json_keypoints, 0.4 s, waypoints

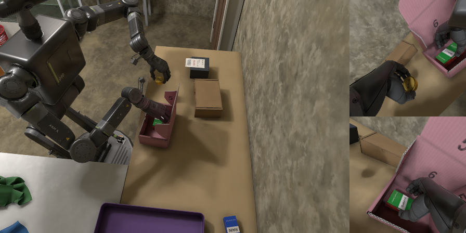R 468 66 70, -2 19 -98, 99 10 0, 57, tips 15 11 125, 21 82 126, 4 82 125, -13 83 122, -27 83 109. L 411 244 134, 0 0 -100, -100 3 0, 41, tips 15 -18 124, 21 -73 126, 4 -73 126, -12 -66 122, -28 -68 109. Base. Camera 743 -601 1053, -16 56 -81, 96 29 1
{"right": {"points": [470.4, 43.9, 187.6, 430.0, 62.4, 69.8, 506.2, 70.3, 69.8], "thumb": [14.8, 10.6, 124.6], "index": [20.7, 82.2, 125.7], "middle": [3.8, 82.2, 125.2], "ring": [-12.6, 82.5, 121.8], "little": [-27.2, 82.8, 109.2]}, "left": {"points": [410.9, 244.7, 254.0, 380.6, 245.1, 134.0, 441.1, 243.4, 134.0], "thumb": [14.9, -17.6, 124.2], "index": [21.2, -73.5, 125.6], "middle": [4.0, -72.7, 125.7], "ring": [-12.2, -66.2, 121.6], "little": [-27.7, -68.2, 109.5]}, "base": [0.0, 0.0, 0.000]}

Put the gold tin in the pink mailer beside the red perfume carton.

{"right": {"points": [414.8, 18.1, 238.6, 372.8, 36.4, 120.7, 452.1, 44.6, 120.7], "thumb": [14.9, 8.9, 124.6], "index": [20.6, 83.6, 125.6], "middle": [3.8, 83.8, 125.2], "ring": [-12.6, 83.9, 121.8], "little": [-27.1, 85.8, 108.9]}, "left": {"points": [398.4, 239.5, 252.1, 375.3, 239.9, 132.2, 421.1, 238.2, 132.1], "thumb": [15.2, -29.5, 122.3], "index": [20.8, -66.6, 124.4], "middle": [3.7, -67.6, 124.7], "little": [-27.6, -68.1, 109.5]}, "base": [0.1, 0.1, 0.000]}
